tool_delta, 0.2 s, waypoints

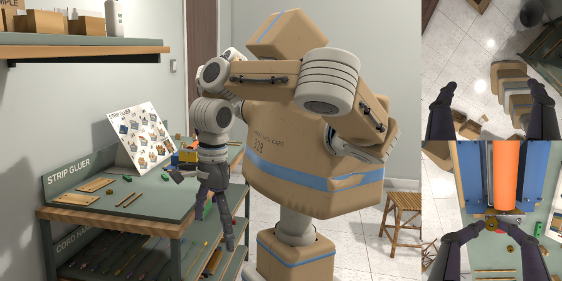R -21 409 1749, 0 100 0, -93 0 36, 21, tips 0 -19 145, 0 18 146. L 1 359 700, 0 100 0, -42 0 91, 126, tips 0 75 146, 0 -74 147. Base. Camera 1354, 0 24 97, 100 1 0

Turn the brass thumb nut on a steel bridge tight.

R500500500500500524486t500501500i500498499 L500500500500500500500 B500500500
